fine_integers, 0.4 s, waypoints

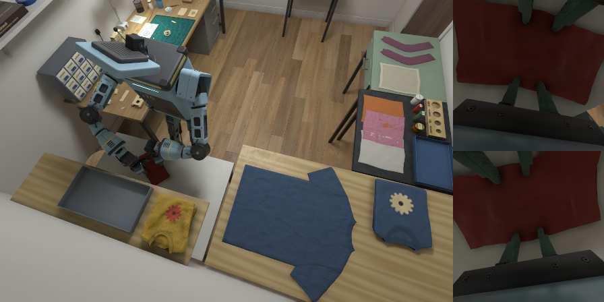R 430 -15 14, -8 6 -100, 59 81 0, 36. L 338 48 15, 6 -6 -100, -59 -80 1, 35. Base. Camera 686 805 1382, -39 -24 -89, -41 91 -7
42963,-1528,1445,-9446,-29011,-462,3571,33782,4764,1516,29426,-9676,1250,3514,0,0,0

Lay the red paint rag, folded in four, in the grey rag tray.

42960,-1530,1263,-9441,-29005,-452,2972,33772,4761,1313,29432,-9679,1259,2920,0,0,-1
